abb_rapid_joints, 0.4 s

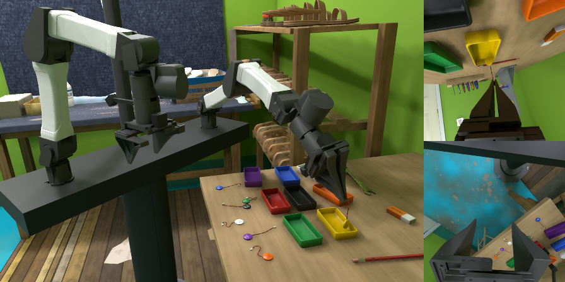R joints 21 9 98 73 90 20, 312 -187 162, 1 0 -100, -1 100 0, 75. L joints 22 67 42 14 90 -12, 710 44 78, 78 -32 -53, 48 86 18, 3. Camera 946 -594 449, -66 67 -34, 73 68 -5
T_ROB_R: MoveAbsJ [21.0,9.3,97.6,72.5,89.9,20.3], vmax, fine, tool0;
T_ROB_R: g_MoveTo 75.0;
T_ROB_L: MoveAbsJ [22.2,66.6,41.8,13.6,89.7,-12.1], vmax, fine, tool0;
T_ROB_L: g_MoveTo 2.8;

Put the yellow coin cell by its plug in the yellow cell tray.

T_ROB_L: MoveAbsJ [22.3,62.6,50.3,16.1,89.8,-12.2], vmax, fine, tool0;
T_ROB_L: g_MoveTo 0.0;
